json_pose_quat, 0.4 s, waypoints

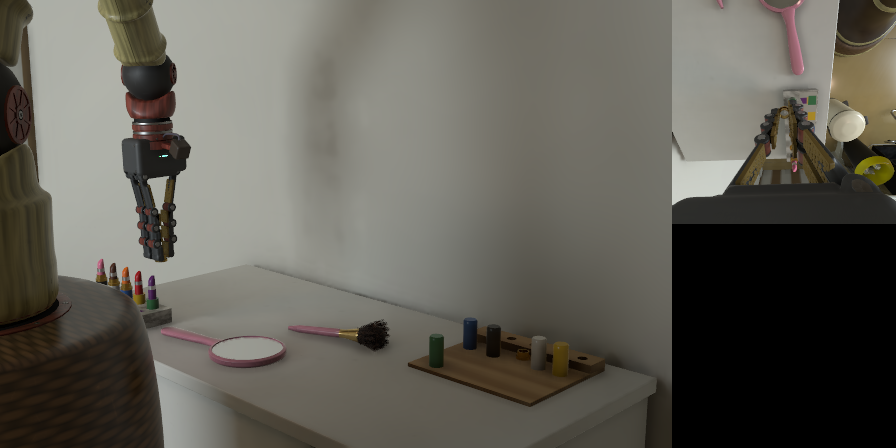R 502 406 127, 1 -2 -100, -100 0 -1, 14. Base. Camera -308 -874 477, 67 71 -21, 73 -69 -1
{"arm": {"position": [0.502, 0.406, 0.127], "rotation": [0.003, 0.708, -0.706, 0.010], "gripper": 0.014}, "base": [0.000, 0.000, 0.000]}

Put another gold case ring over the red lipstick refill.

{"arm": {"position": [0.484, 0.450, 0.113], "rotation": [0.000, 0.704, -0.710, 0.004], "gripper": 0.009}, "base": [0.000, 0.001, 0.001]}
